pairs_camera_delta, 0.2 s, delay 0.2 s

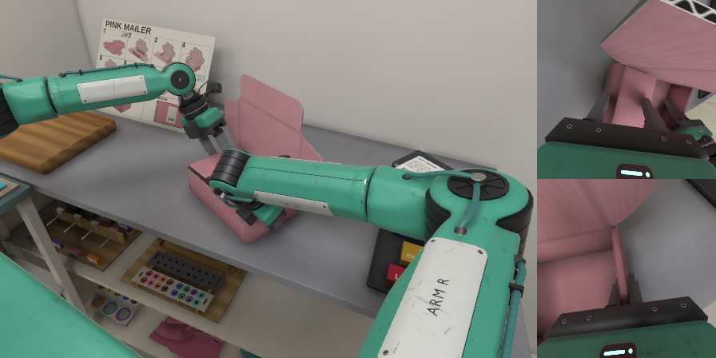R 12 95 782, 35 50 80, 65 48 -59, 9. L -117 -58 872, 41 80 44, 66 7 -74, 59. Base. Camera 1423, 4 -79 -61

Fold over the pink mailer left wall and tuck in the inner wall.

R: position x=+2 y=+5 z=+7 rotation rx=+1.6 ry=+1.7 rz=-1.1 grip=-8 | L: position x=+2 y=+13 z=+7 rotation rx=+10.6 ry=+1.9 rz=+1.6 grip=-4 | base forward=+0 left=+0 turn_left=+0.0
